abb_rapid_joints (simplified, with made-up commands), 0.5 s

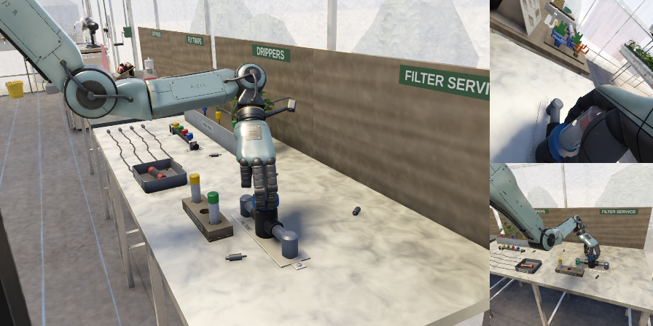R joints -36 25 68 -37 -104 103, 584 209 101, 1 -1 -100, 30 -95 1, 48, tips 11 21 148, 32 89 150, 8 88 149, -13 52 67. Torso joints 832. Base. Camera 811 -626 500, -29 89 -35, 96 29 -5
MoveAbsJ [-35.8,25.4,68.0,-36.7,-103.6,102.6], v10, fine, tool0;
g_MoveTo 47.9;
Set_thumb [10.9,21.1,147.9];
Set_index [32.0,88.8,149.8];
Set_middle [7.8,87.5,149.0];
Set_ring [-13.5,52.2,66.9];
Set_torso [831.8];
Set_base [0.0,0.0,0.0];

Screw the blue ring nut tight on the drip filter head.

MoveAbsJ [-33.8,35.2,51.5,-29.4,-110.2,126.2], v150, fine, tool0;
g_MoveTo 32.8;
Set_thumb [32.9,57.1,138.8];
Set_index [27.9,71.1,146.1];
Set_middle [7.5,74.9,145.5];
Set_ring [-13.5,51.5,67.6];
Set_base [0.1,0.0,0.0];
